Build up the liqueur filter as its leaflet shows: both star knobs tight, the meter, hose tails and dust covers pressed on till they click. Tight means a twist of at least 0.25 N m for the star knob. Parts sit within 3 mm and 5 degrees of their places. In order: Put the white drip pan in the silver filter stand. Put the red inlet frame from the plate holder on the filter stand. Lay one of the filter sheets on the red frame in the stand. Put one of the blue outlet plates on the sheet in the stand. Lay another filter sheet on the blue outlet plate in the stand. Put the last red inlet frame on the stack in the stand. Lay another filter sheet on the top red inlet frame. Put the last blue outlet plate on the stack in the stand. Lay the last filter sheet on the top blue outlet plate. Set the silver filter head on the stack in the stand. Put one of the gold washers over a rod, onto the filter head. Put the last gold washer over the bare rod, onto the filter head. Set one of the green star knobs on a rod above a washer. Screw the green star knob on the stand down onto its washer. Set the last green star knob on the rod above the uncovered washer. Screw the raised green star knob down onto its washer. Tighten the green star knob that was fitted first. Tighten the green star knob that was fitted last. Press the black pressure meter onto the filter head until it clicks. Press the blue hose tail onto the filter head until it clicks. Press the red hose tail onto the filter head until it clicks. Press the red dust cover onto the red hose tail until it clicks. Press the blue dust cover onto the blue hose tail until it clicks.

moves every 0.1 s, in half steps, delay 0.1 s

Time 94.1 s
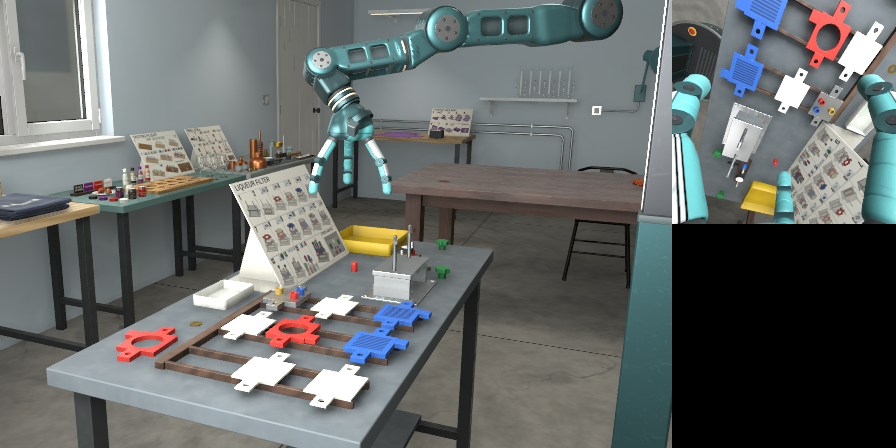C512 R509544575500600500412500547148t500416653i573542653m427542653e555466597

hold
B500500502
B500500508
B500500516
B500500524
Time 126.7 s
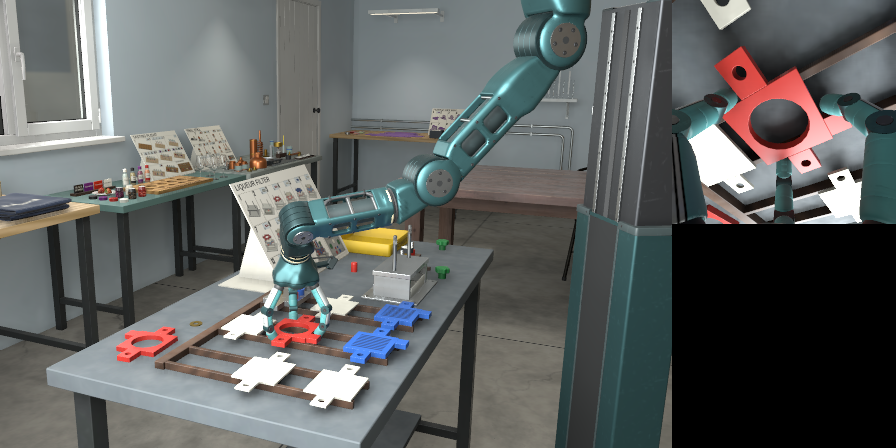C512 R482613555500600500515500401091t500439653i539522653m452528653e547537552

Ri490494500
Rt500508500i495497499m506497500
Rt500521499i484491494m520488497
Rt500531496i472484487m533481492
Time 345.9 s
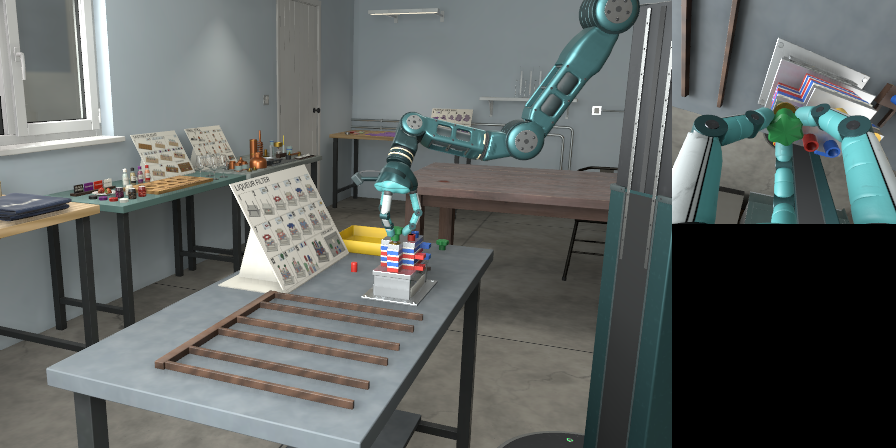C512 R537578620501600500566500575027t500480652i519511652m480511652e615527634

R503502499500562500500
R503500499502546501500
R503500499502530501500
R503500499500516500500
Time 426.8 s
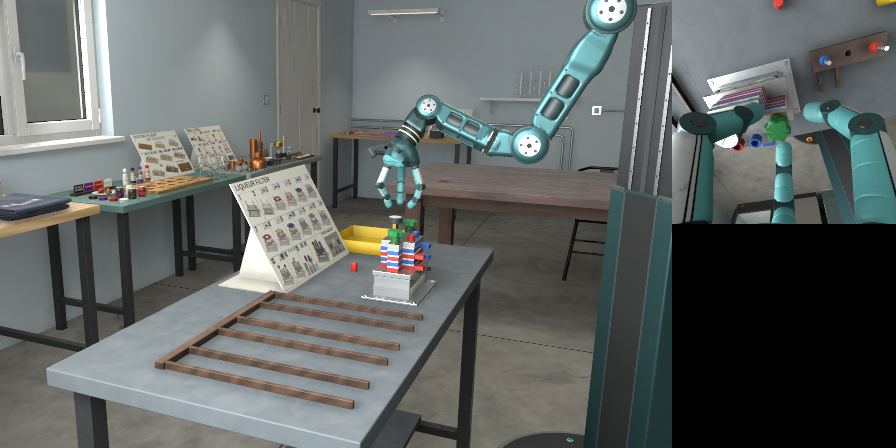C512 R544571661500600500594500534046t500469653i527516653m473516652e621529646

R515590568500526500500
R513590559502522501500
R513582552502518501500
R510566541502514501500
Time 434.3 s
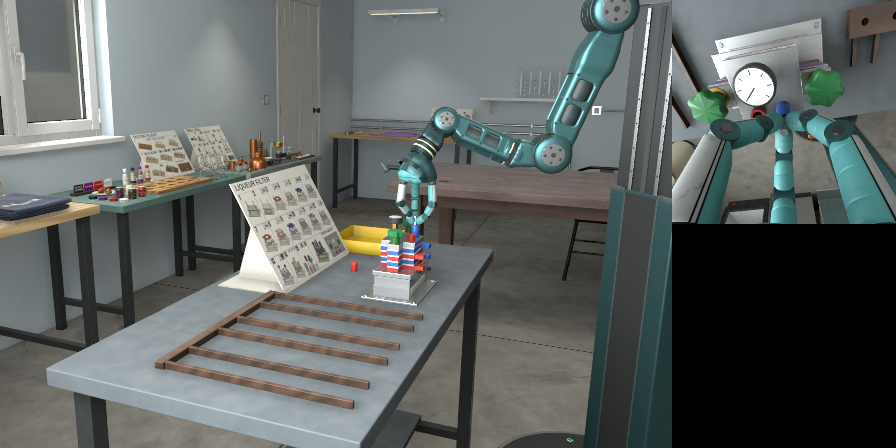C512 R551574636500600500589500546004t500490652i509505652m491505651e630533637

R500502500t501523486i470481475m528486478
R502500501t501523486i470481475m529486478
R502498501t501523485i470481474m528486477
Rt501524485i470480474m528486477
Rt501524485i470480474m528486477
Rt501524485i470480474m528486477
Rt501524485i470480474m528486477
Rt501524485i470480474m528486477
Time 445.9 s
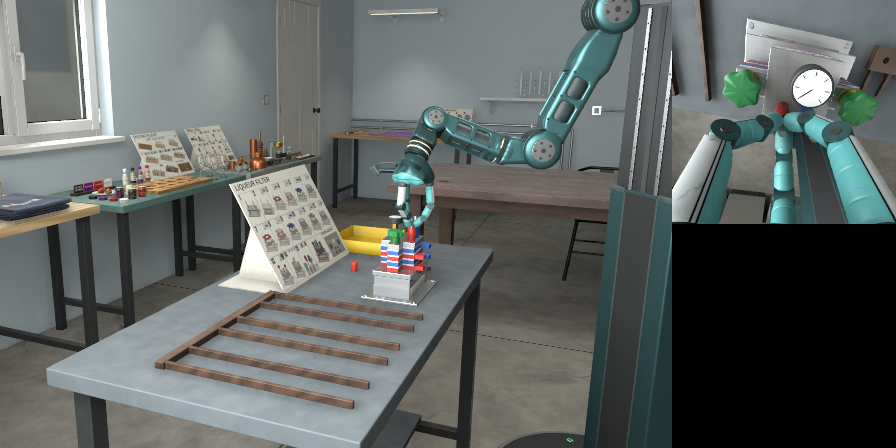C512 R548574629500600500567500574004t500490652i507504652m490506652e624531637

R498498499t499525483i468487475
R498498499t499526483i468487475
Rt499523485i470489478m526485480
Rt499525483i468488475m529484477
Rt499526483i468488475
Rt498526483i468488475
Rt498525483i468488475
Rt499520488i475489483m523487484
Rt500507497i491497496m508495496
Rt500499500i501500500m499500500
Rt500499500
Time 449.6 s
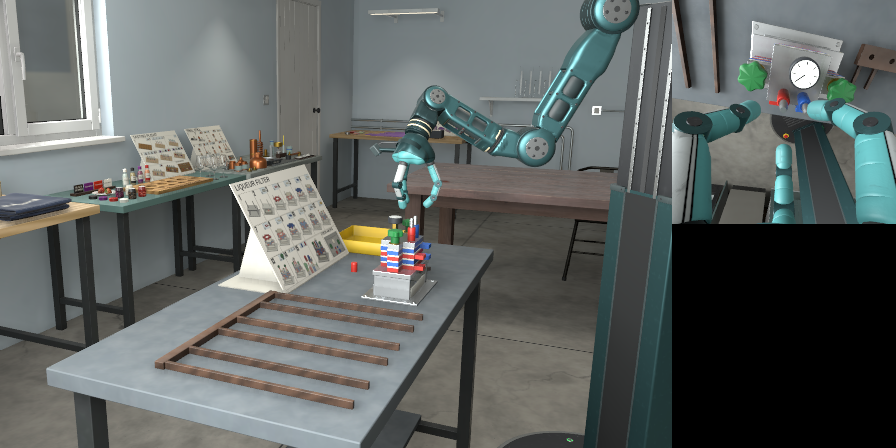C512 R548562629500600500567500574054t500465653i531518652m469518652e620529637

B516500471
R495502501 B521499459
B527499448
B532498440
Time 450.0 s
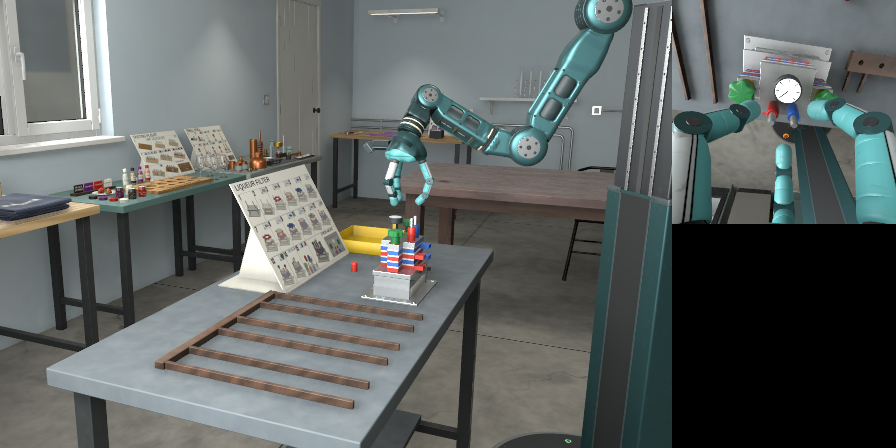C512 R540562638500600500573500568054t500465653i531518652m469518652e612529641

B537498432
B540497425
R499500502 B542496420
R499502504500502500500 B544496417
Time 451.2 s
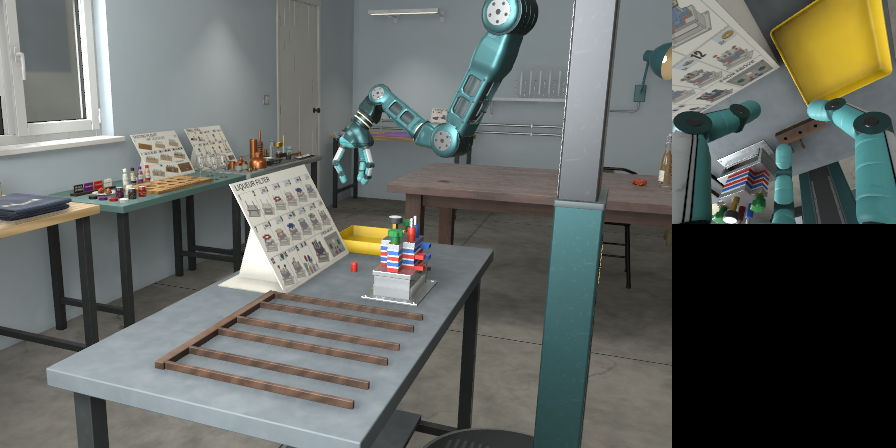C512 R517562719500600500599500512054t500465653i531518652m469518652e578529678

B517499471
B511499481
R501498496500498500500
hold
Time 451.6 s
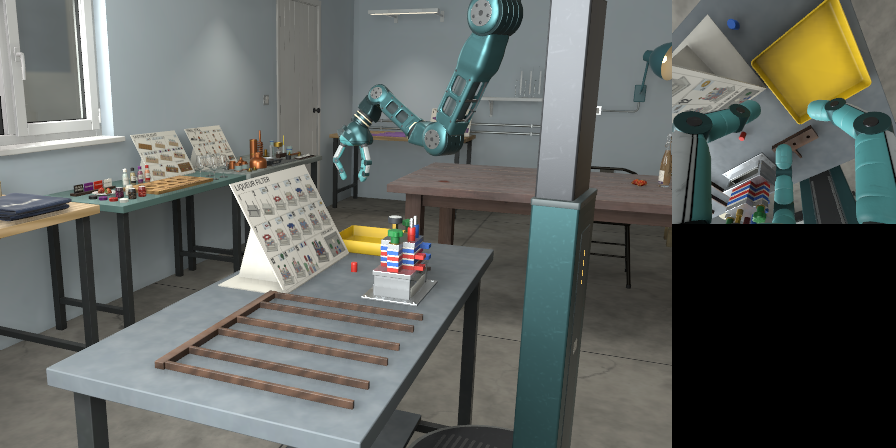C512 R517562733500600500600500503054t500465653i531518652m469518652e574529686

hold
hold
hold
hold
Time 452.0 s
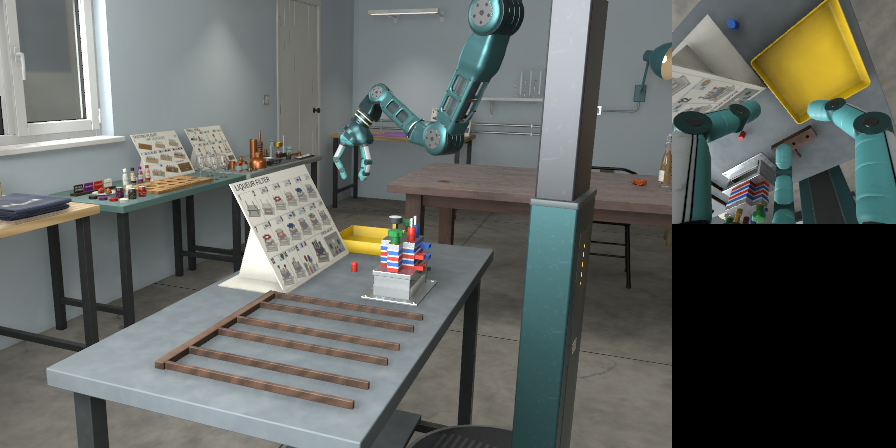C512 R517562732500600500600500504054t500465653i531518652m469518652e574529686

hold
hold
hold
R501514479500496500500 B500500500
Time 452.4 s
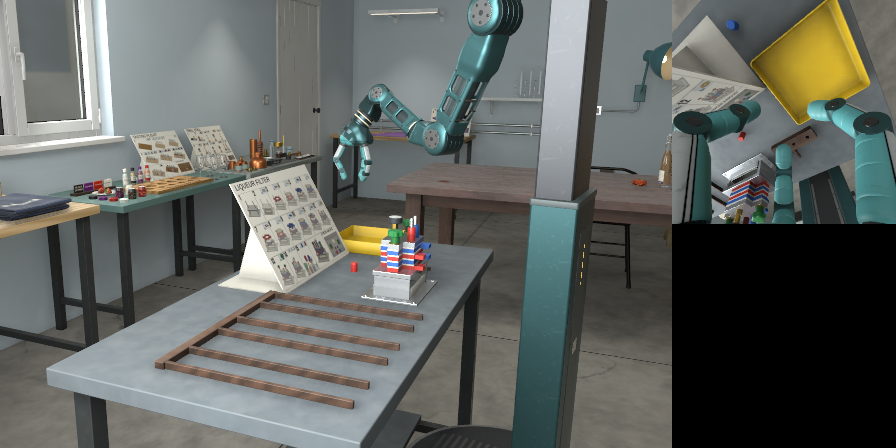C512 R517562732500600500600500504054t500465653i531518652m469518652e574529686

R499530457500492500500
R497546435500488500500
R496558416500486500500
R497568404500484500500
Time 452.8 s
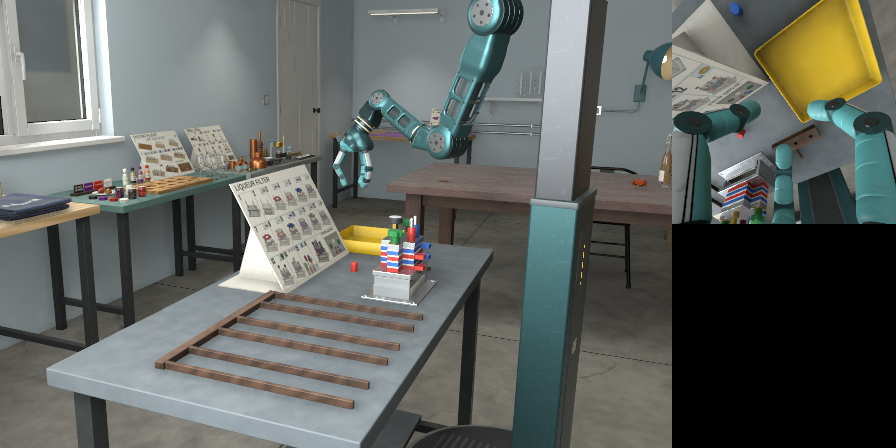C512 R517567725500600500600500509054t500465653i531518652m469518652e577532680

R496570400500484500500
R496570400501482502500
R497572402501482502500
R497572402500482500500
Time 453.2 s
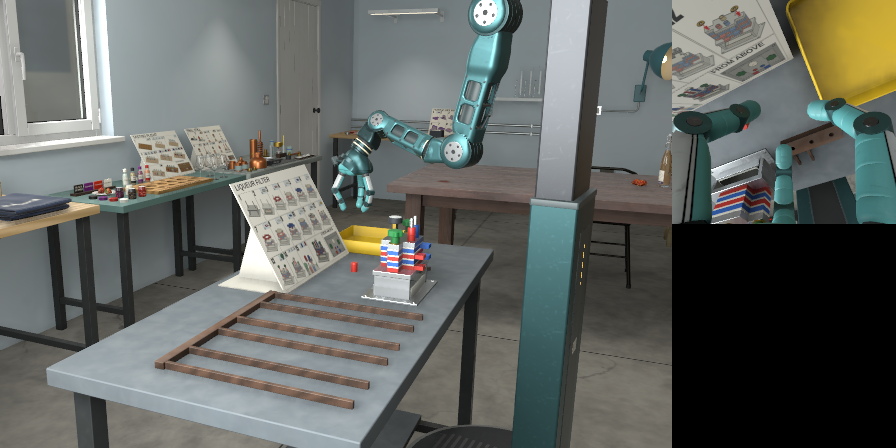C512 R516584701500600500597500523054t500465653i531518652m469518652e587537665

R498570401498482501500
R498564407498484501500
R497556420499486502500
R497542441499490502500
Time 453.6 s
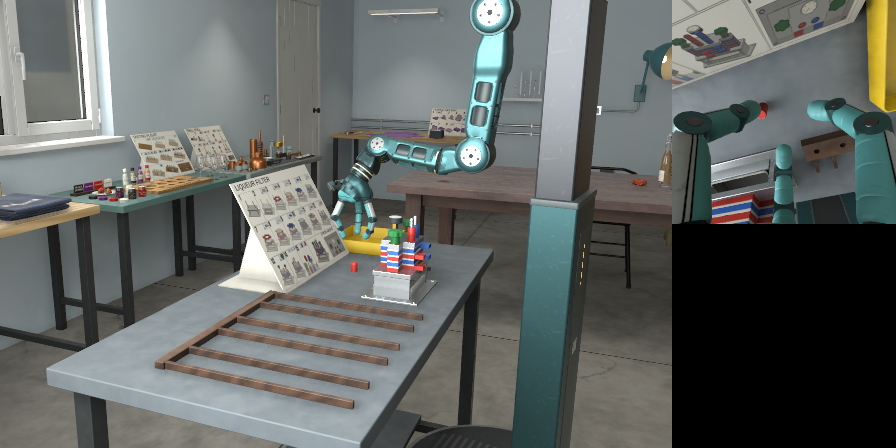C512 R515598681501600500594499534054t500465653i531518652m469518652e593537660

R500528461498494501500
R499512482
R500504494
hold
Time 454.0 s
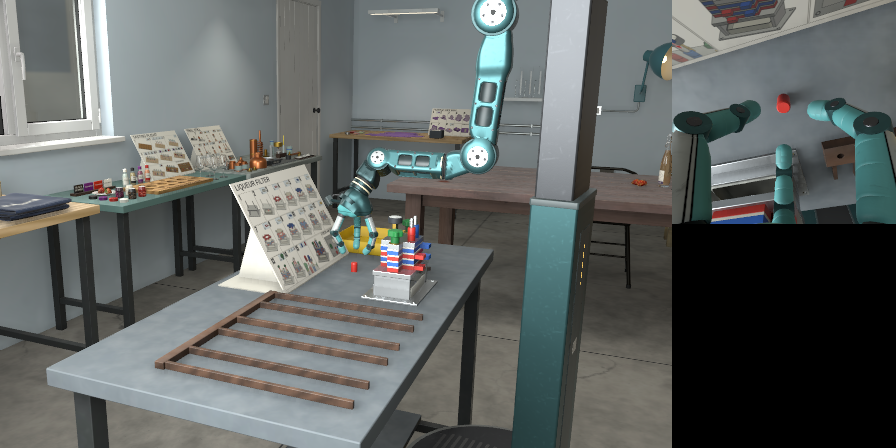C512 R515603674500600500592500538054t500465653i531518652m469518652e593537659

hold
R499524502t500503500i498499500m502499500
R499548502t500505500i496498500m504498500
R499554502t500505500
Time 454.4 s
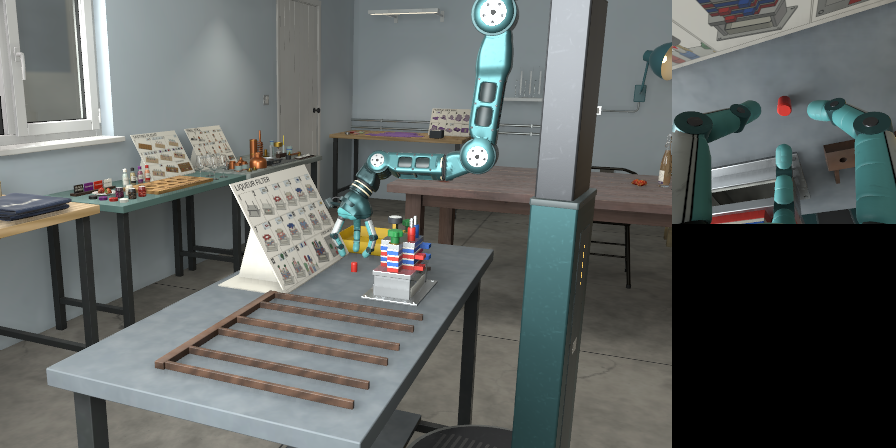C512 R515608674500600500592500538051t500467653i529517652m471517652e592537660

R499546502t500505500i496498500m504498500
R501528502t500505500i496498500m504498500
Rt500505500i496498500m504498500
Rt500505500i496498500m504498500
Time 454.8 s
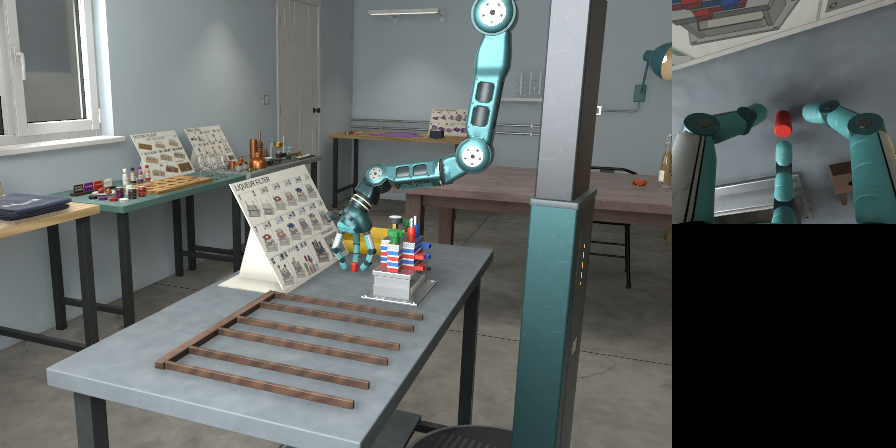C512 R515615674500600500593500538039t500474653i525514652m475514652e591537660

Rt500505500i496498500m504498500
Rt500505500i496498500m504498500
Rt500505500i496498500m504498500
Rt500505500i496498500m504498500
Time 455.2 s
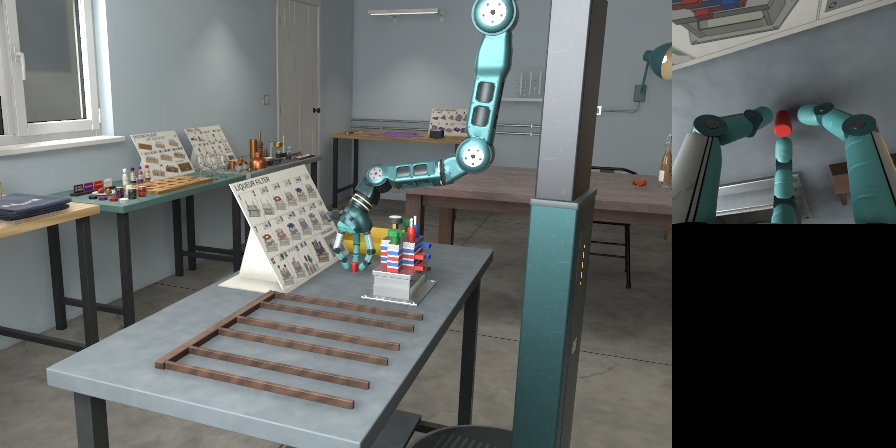C512 R515615674500600500593500538029t500480653i520512652m479512652e591537660

Rt500505500i496498500m504498500
Rt500505500i496498500m504498500
Rt500505500i496498500m504498500
Rt500505500i496498500m504498500
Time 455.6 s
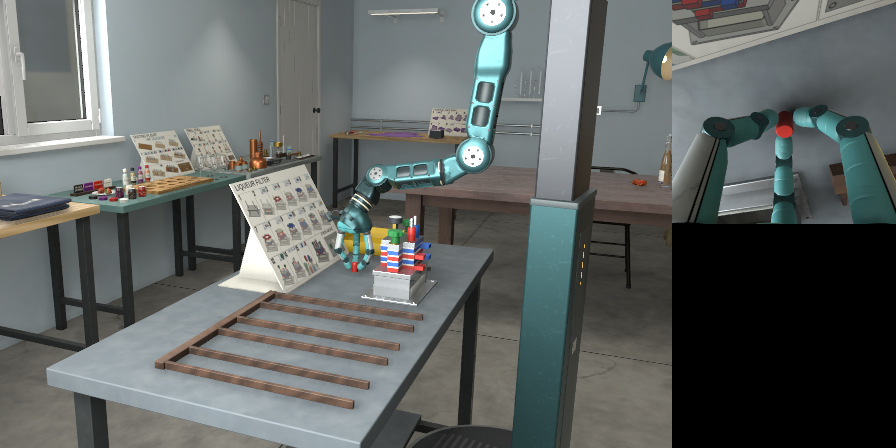C512 R515615674500600500593500538018t500486653i516509652m484509652e591537660

Rt500505500i496498500m504498500
Rt500501500i499500500m501500500
Rt500509494i488493493m512493493
Rt500518488i477487484m523487484
Rt500525484i470483477m530483477
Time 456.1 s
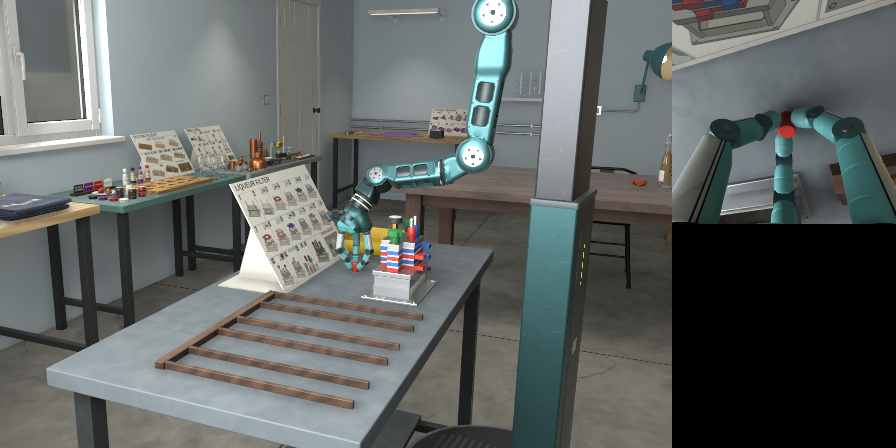C512 R515615674500600500592500538013t500489652i514508652m486508652e591537660

Rt500523486
Rm528484479
Rt500520487i470483477
Rm529484479
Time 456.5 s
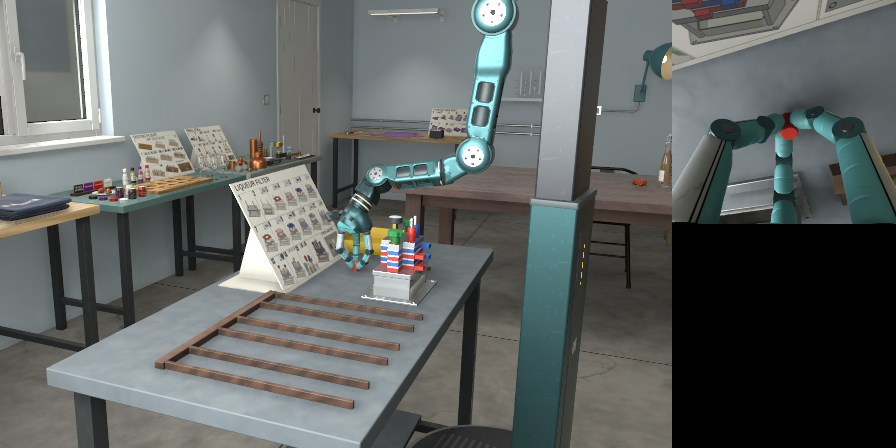C512 R515615674500600500592500538010t500492650i514508652m487508651e591537660

hold
hold
R501472496502498499500
R507440488500496500500
R524418467500488500500
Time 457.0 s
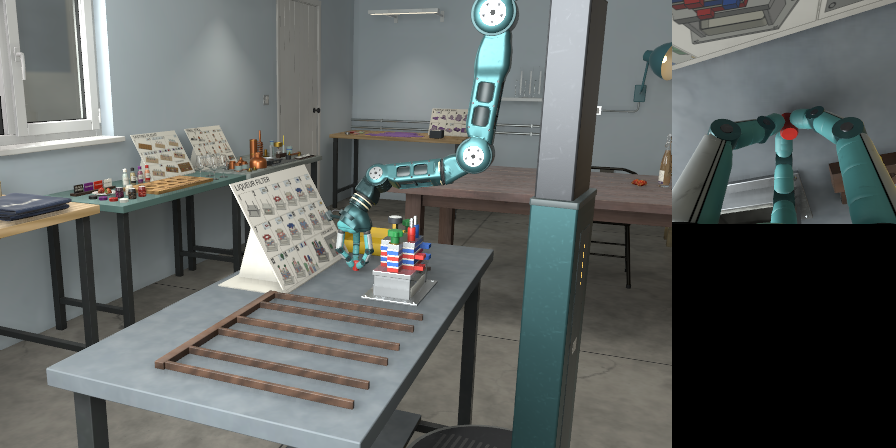C512 R515613674500600500592500539010t500492650i514508652m487508651e592537660

R541408444500478500500t500519488i469483477m529485479
R550402431500474500500i469483477m529485479
R551400428499474498500i469484477m529485479
R549400429499472498500i469484477m529485479
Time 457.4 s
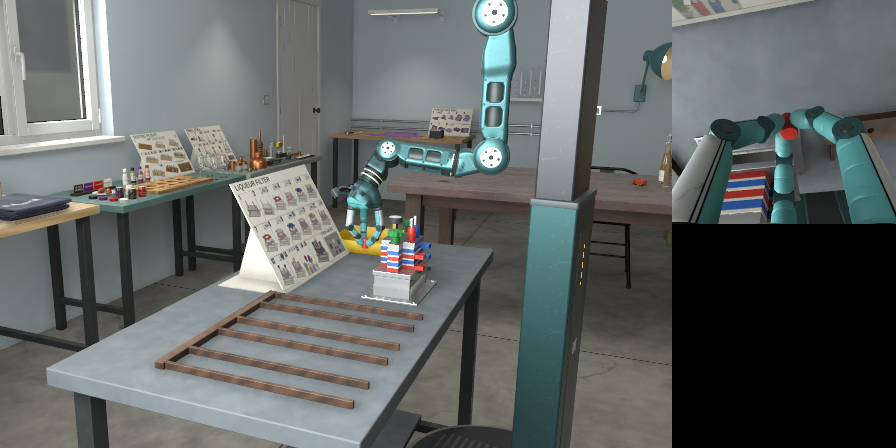C512 R524591662499600500585501552010t500492650i514508652m487508651e605537657

R549398429499472498500i469484476m530485478
R551400426498472499500i469484476m530485478
R554406423498472499500i469484476m530485478
R560430416499468498500i469484476m530486478
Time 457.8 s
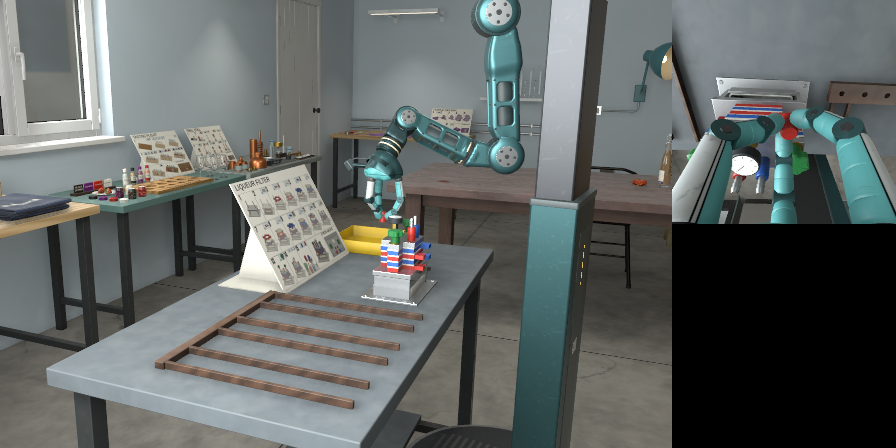C512 R534570647499600501573501568010t500492650i514508652m487508651e609537658

R563456411499466496500i469484476m530486478
R554492423499470496500i469484476m530486478
R539516444499478498500i469484476m530486478
R521518470498488499500i468484476m530486478
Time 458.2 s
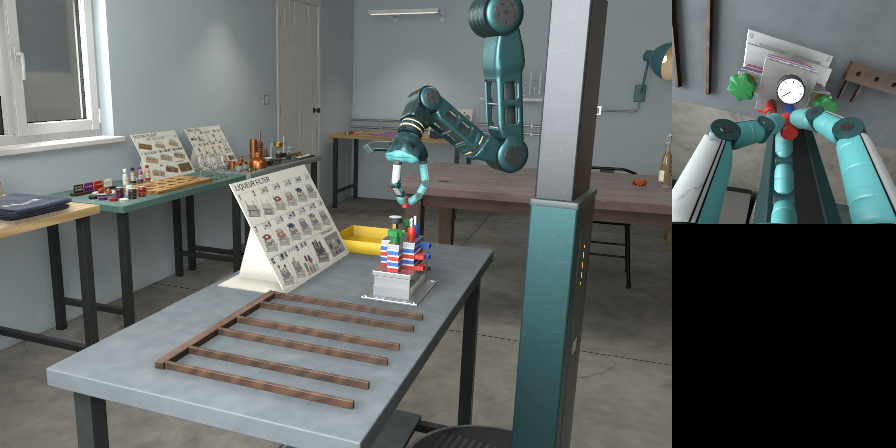C512 R546563631499600501557499582010t500492650i514508652m487508651e612536663

R508508490i468484476m530486479
Rt500518489i468484476m530486479
Ri468484476m530486479
Ri468485476m530486479
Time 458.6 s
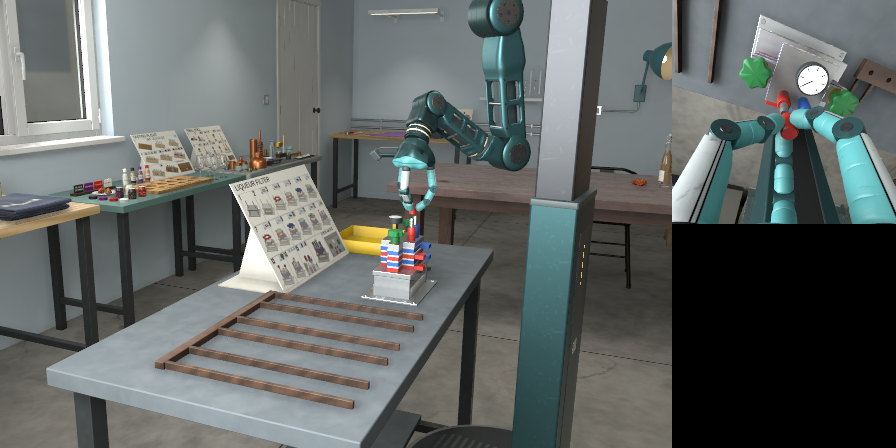C512 R548565628500600500554500584010t500492651i514508652m487508651e613536664

R499504498i468485476m530487479
R499508496i468485476m530487479
R498510494i468485476m531487479
R499510496i468485476m531487479
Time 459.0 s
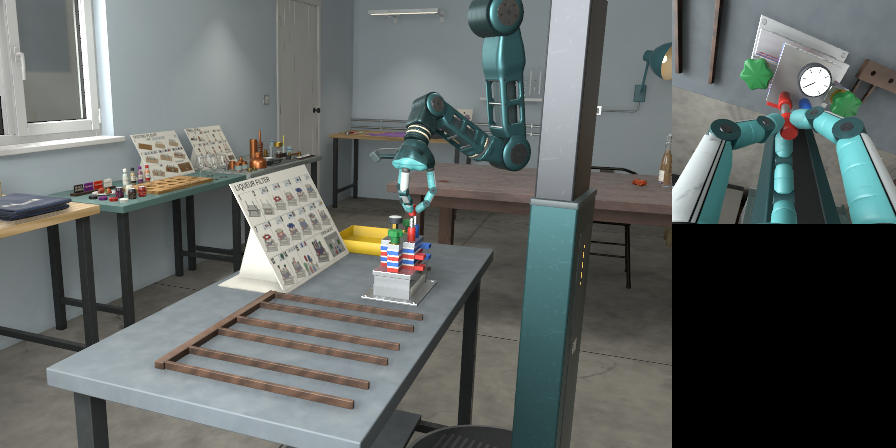C512 R548566627500600500554500584010t500492651i514508652m487508651e613536664

R499510498i468485476m531487479
R500512500i468485476m531487479
R500512500i468485475m531487478
R500512500i467485475m531487478
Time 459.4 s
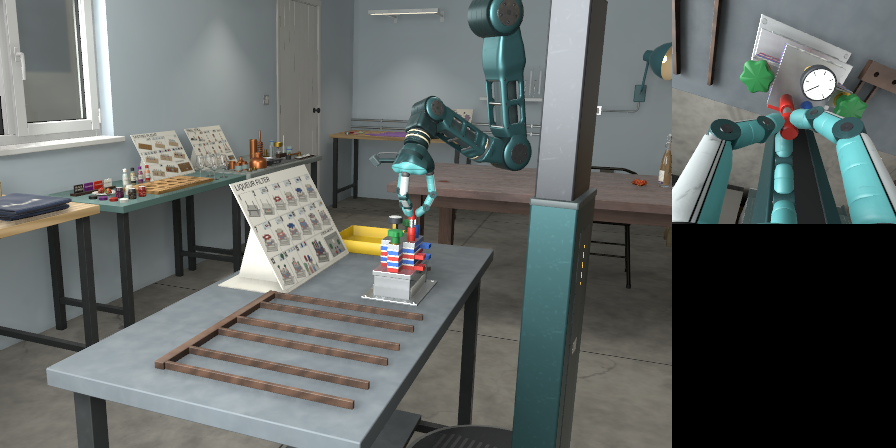C512 R547568627500600500554500584010t500492651i514508652m487508651e614536664

R500512500i468485475m531487478
R502510499i468485476m531487478
R500510500i468485476m531487478
R500512500i468485476m531487478
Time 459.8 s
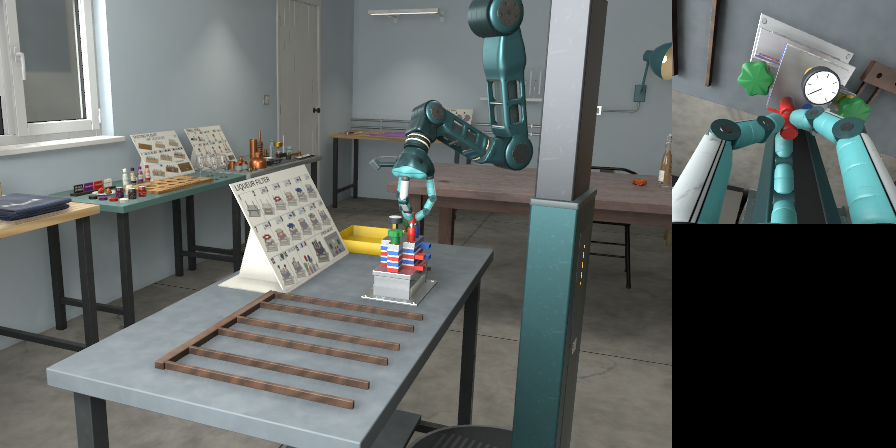C512 R547571627500600500554500584010t500492651i514508651m487508651e615536665

R500512500i468485476m531487478
R500512500t500518490i468485476m531487478
R500510500i468486476m531488478
R500514500i468486476m531488478
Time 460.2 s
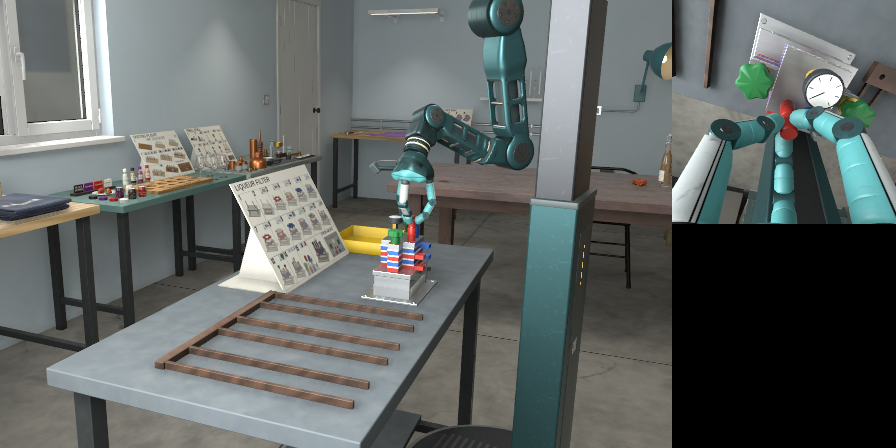C512 R547572627500600500554500584010t500491651i514508651m487508651e615535665

Ri468486476m531488478
Ri468486476m531488479
R500500500i468486476m531488479
Rt500517489i468486476m531488479
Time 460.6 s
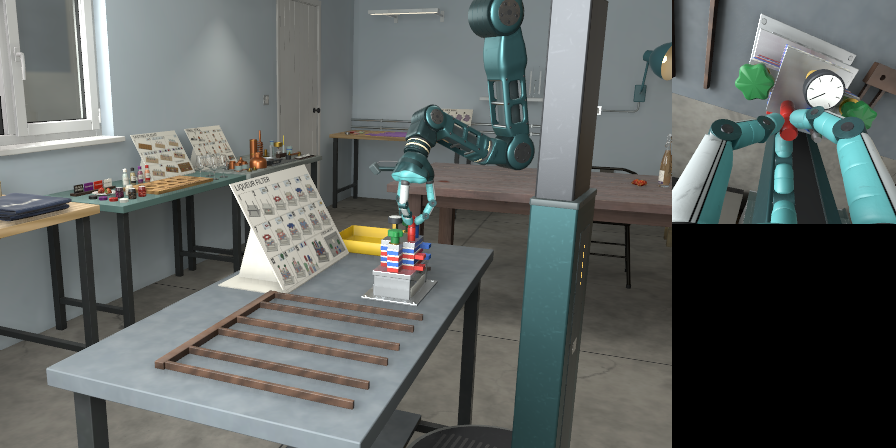C512 R547572627500600500554500584010t500491651i514508651m487508651e615535665

Ri468486476m531488478
R500502500i468486476m531488478
Ri468486476m531488478
Ri468486476m531488478
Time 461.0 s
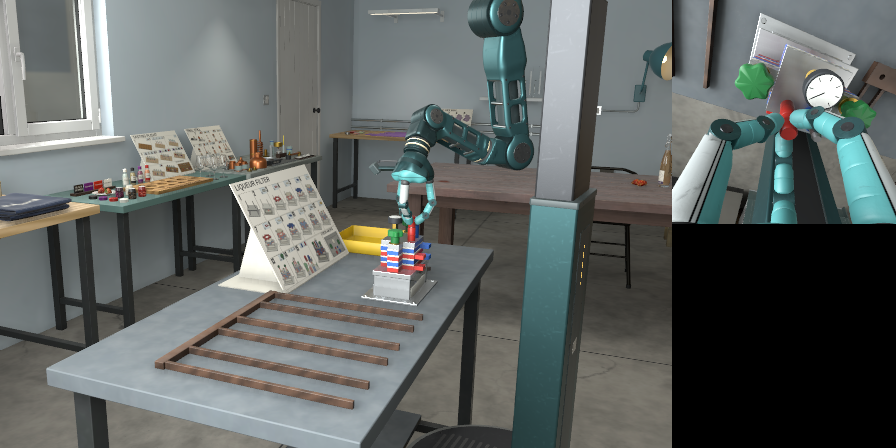C512 R547572627500600500554500584010t500491651i514508651m487508651e615535665

R500502500i468486476m531488478
R500500500i468486476m531488478
R500498500t500517490i468486476m531488478
Ri468486476m531488478
Ri468486476m531488478
Ri468486476m532488478
Ri468486476m532488478
Ri468486476m532488478
Ri468486476m532489478
Rt500510495i480492489m519493490
Rt500501499i498499499m502499499
Rt500499500i501500500m499500500
Rt500499500i501501500m499501500
R500500500t500498499i501501499m499501499
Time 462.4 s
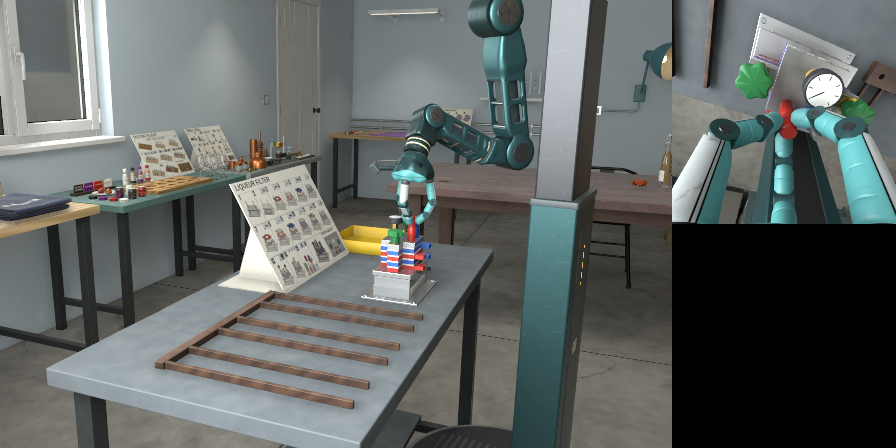C512 R547572627500600500554500584015t500489652i516509652m485509652e615535665

Rt500498499i501501499m499501499
Rt500497500i502501500m498501500
Ri502501500m498501500
Rt500496501
Rt500494501i500500501m499500501
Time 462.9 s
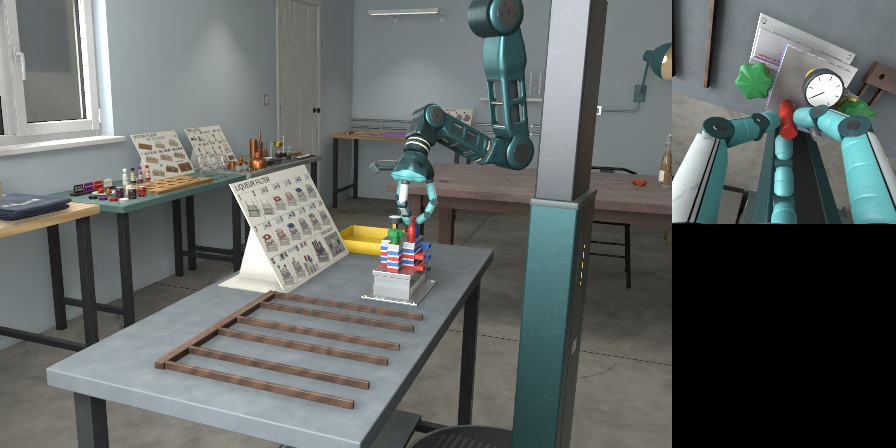C512 R547572627500600500554500584020t500486651i518510651m483510651e615535665

R500494500
R500480500
R500468500t500498500
R500468500
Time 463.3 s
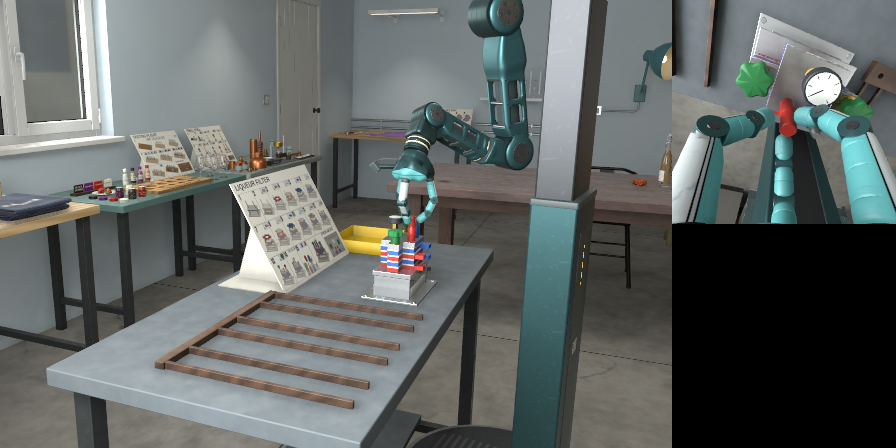C512 R547569627500600500554500584024t500480652i518510652m482510652e614536665

R500476500
R500488500
R500496500
hold
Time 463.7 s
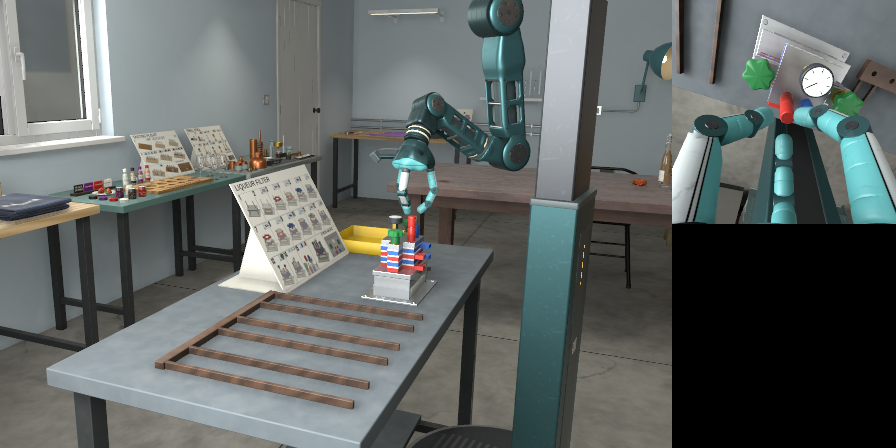C512 R547565627500600500554500584025t500479652i518510652m482510652e613536664

hold
R487496520500506500500t500494500i505503500m495503500
R470490543498512501500t500489500i510506500m490506500
R453484566498520501500t500486500i512507500m488507500
R441480582498528501500
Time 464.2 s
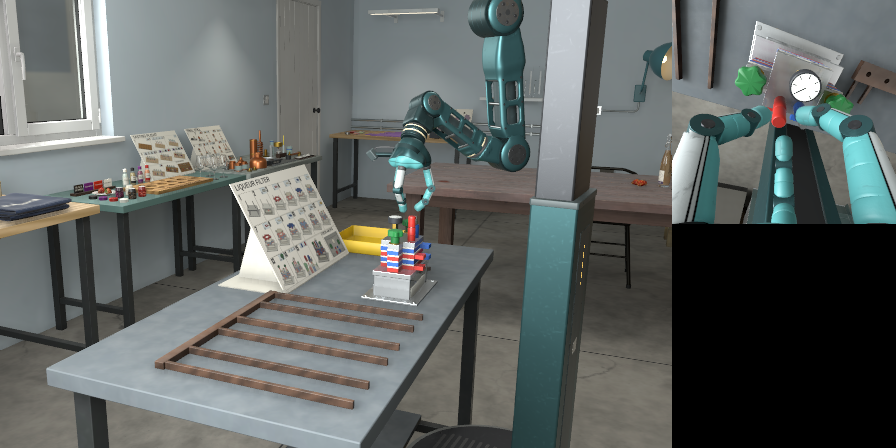C512 R543564633500600499559501581039t500472652i523513652m477514652e610537660

R432478595498532501500t500495500
R430478602496532501500
R428476602496532501500
R428476602498532501500
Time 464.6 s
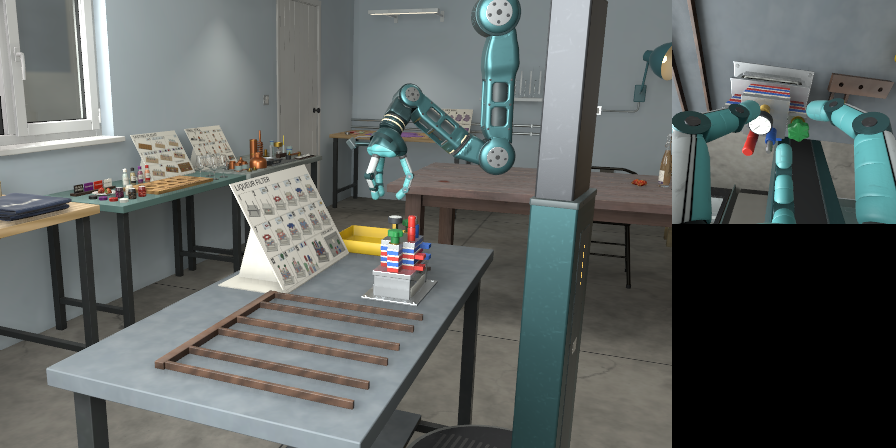C512 R531560650499600496574503568054t500465652i530517652m470517652e601537658

R428476602498534501500
R430476602498534499500
R430474602498534499500
R428474602498532501500
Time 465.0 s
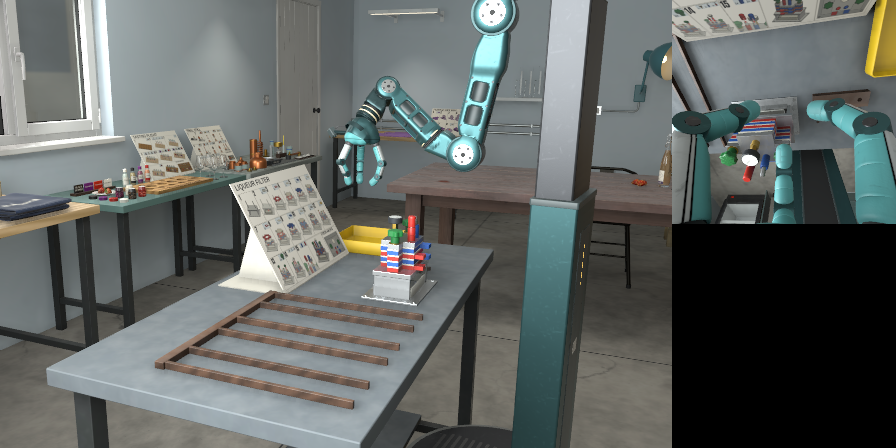C512 R514554674498600493589505545054t500465652i530517652m470517652e579535667

R428476602498532501500
R430478602498534499500
R432480601496534499500
R432482603496536501500
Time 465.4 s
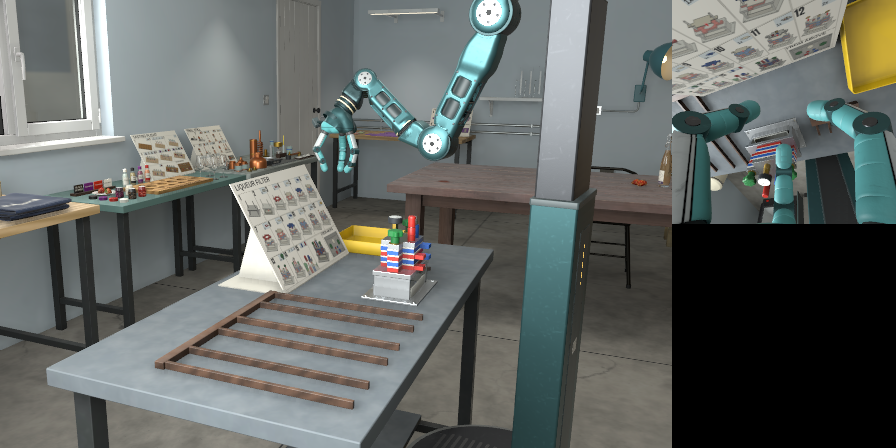C512 R499549696497600491597505522054t500465652i530517652m470517652e564528679

R435486606496538499500
R438492610496540499500
R447506613496544499500
R461524612495546497500
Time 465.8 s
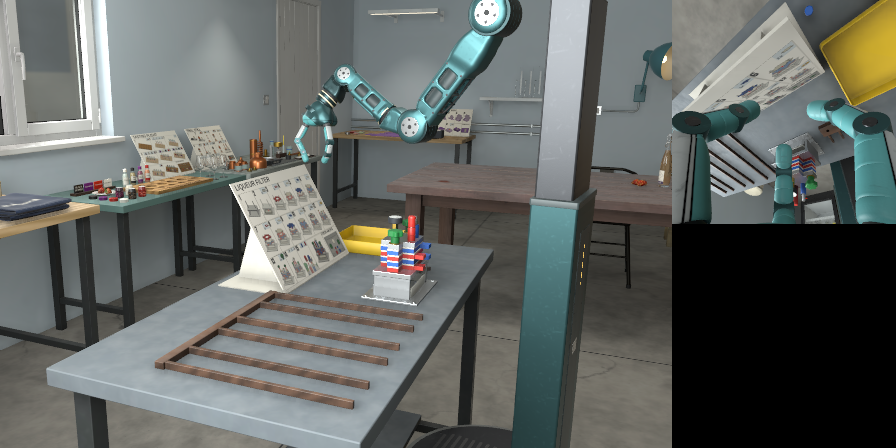C512 R486547719496599487600504494054t500465652i530517652m470517652e553517691

R477544599495546497500
R489560582495540497500
R496570549498526499500
R500570516
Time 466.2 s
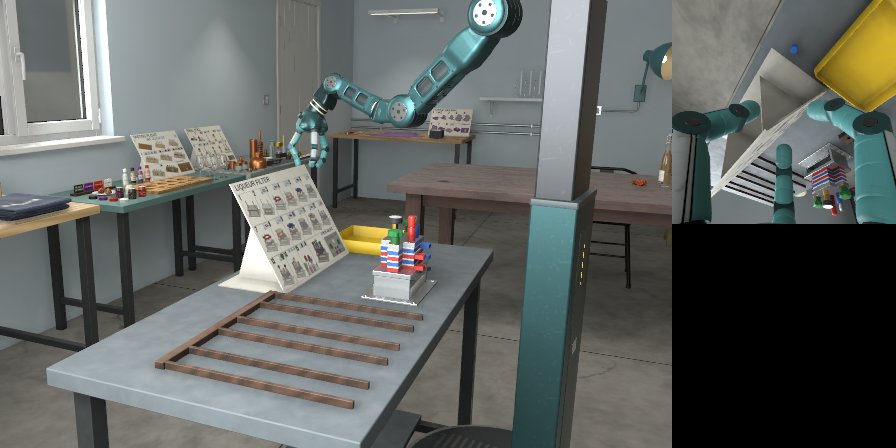C512 R482557738495598483593499464054t500465652i530517652m470517652e550511699

R500562500
R499548498
R498526499
hold
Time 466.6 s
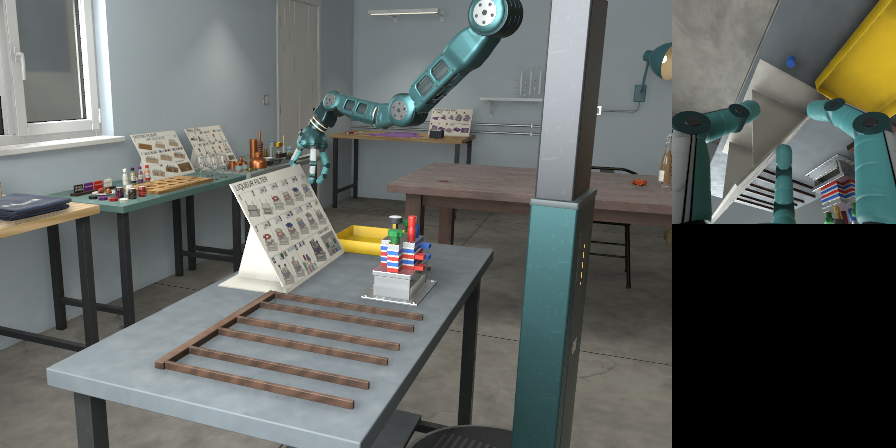C512 R482568739494598484593499462054t500465652i530517652m469518652e551511699

hold
R500502500
hold
R500508500m501499501e501510498
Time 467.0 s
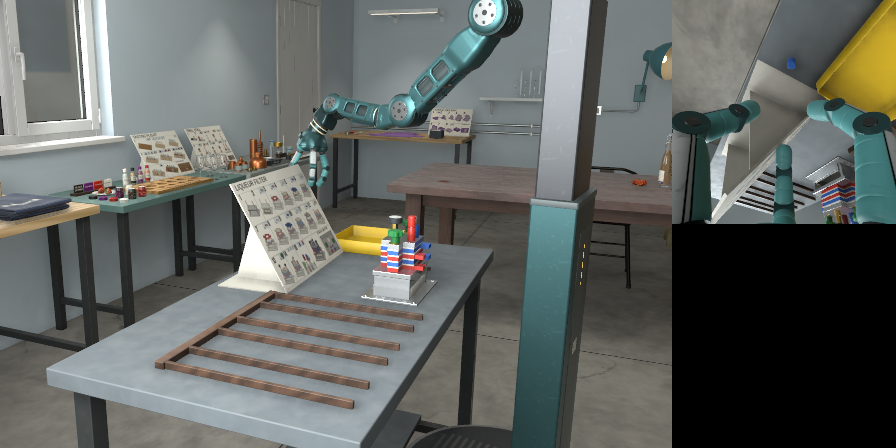C512 R482568739494599484593500463055t500465652i530517652m469518652e551512698

R500520500e501522498
R500534500e501536498
R498546501e499544498
R498556501e499546498
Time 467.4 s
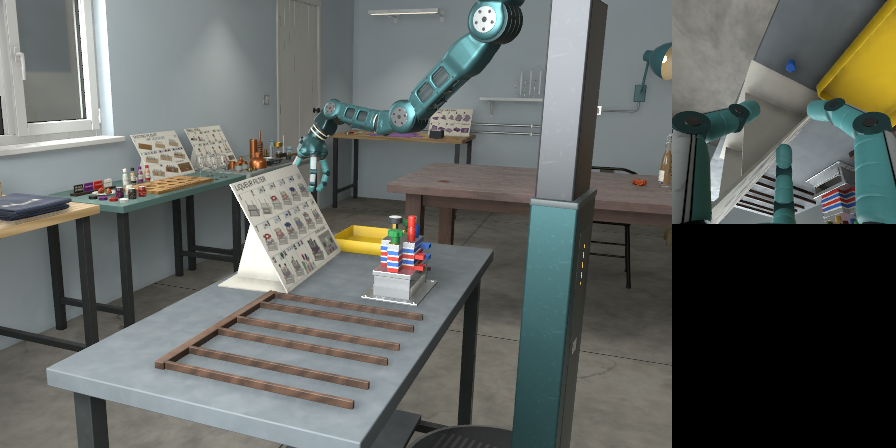C512 R482575739494599484593500463054t500465652i530517652m469518653e551518698

R498556501e499546498
R498552501m501499499e501546498
R500546500e501546498
R500544500e501546498
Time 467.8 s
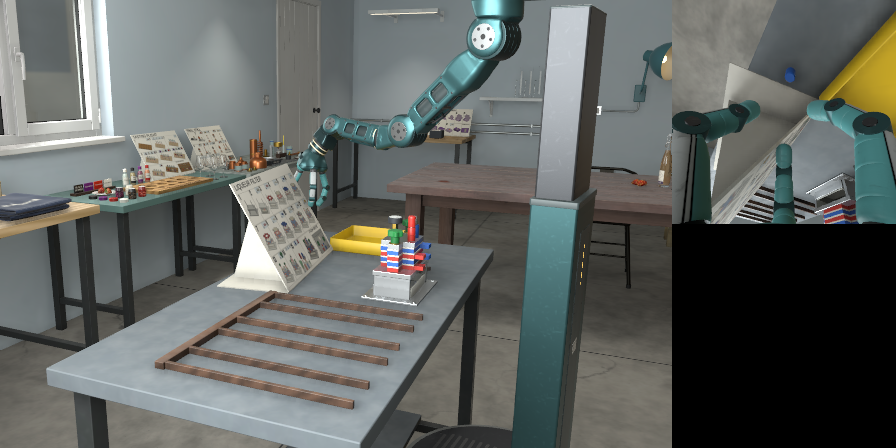C512 R482586739494599484593500463054t500465652i530517652m470517653e551528698

R500544500e501546498
R500546500e499546498
R498548501e499544498
R498546501e499544498
